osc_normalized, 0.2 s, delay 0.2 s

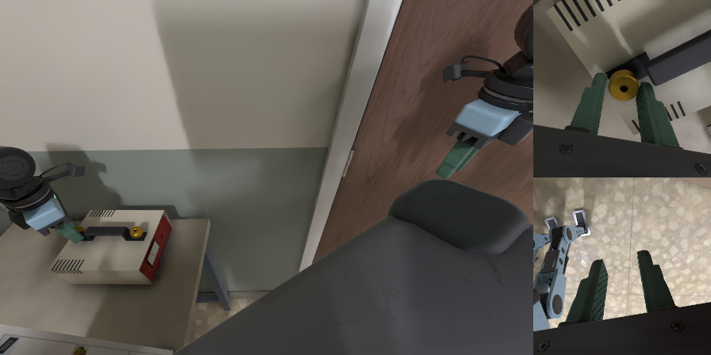R 199 -468 311, 0 0 -100, 0 -100 0, 30. L 584 210 118, 0 0 -100, -96 -29 0, 30. Base. Camera 122 -42 564, 61 -36 -70, -51 -86 0

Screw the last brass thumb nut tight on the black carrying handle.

[0.000, 0.000, 0.000, 0.000, 0.000, 0.000, 0.45, 0.012, 0.001, -0.004, -0.002, -0.001, -0.590, 1.00, 0.000, 0.000, 0.000]
